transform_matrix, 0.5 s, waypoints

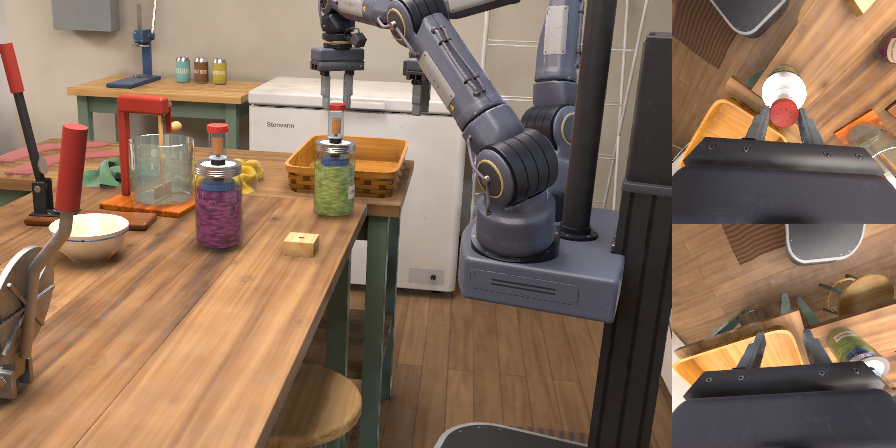R 383 -279 231, 0 0 -100, 0 100 0, 54. L 523 -90 258, 0 0 -100, 66 75 0, 40. Base. Camera -172 1571 530, 37 -88 -29, -92 -39 3
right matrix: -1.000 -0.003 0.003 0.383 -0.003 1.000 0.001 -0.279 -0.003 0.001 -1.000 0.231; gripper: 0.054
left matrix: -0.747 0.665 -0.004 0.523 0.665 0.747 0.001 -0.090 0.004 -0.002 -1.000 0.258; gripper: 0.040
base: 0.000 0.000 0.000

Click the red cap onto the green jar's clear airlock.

right matrix: -1.000 -0.003 0.003 0.383 -0.003 1.000 0.002 -0.279 -0.003 0.002 -1.000 0.231
left matrix: -0.747 0.665 -0.004 0.523 0.665 0.747 0.001 -0.090 0.003 -0.002 -1.000 0.244; gripper: 0.001
